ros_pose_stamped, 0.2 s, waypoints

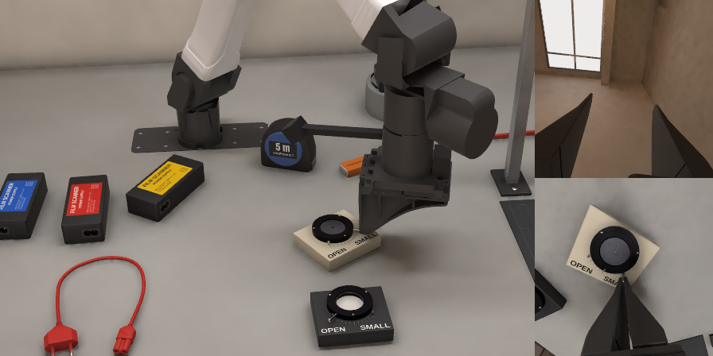R 334 -93 31, -1 0 -100, -97 24 1, 3. L 322 323 525, 99 10 -3, -10 99 7, 75. Camera 1188 -216 670, -83 1 -55, 3 100 -4
right_pose: {position: {x: 0.3345, y: -0.0930, z: 0.0308}, orientation: {x: 0.616, y: -0.788, z: -0.001, w: 0.004}}
right_gripper: {position: 0.0027}
left_pose: {position: {x: 0.3221, y: 0.3231, z: 0.5247}, orientation: {x: -0.010, y: 0.717, z: 0.060, w: 0.694}}
left_gripper: {position: 0.0750}

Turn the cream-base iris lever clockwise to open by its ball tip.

right_pose: {position: {x: 0.3366, y: -0.0935, z: 0.0308}, orientation: {x: 0.590, y: -0.808, z: 0.001, w: 0.004}}
right_gripper: {position: 0.0000}
left_pose: {position: {x: 0.3221, y: 0.3230, z: 0.5247}, orientation: {x: -0.010, y: 0.717, z: 0.059, w: 0.694}}
